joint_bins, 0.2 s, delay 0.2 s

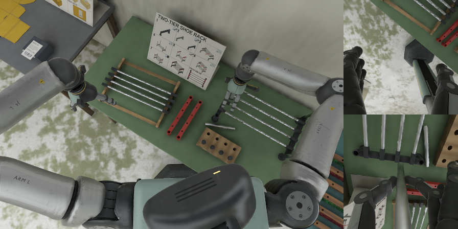R joints 93 38 -114 92 -69 2 -16, 545 -236 225, -1 0 -100, -94 33 1, 9, tips 0 -14 144, 23 86 142, 0 13 146, -23 77 145. L joints -22 129 23 123 -66 28 -126, 429 362 447, -1 0 -100, 0 -100 0, 126, tips 0 76 145, 23 -74 147, 0 -74 147, -23 -74 147. Torso joints 902. Base. Camera 131 58 1260, 29 0 -96, -2 -100 -1

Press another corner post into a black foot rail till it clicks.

127 124 127 106 129 137 114 0 128 128 128 128 128 128 128 128 128 128 128 128 128 128 128 128 128 128 128 255 128 128 128 128 128 128 128 128 128 128 128 128 128 128 128 128
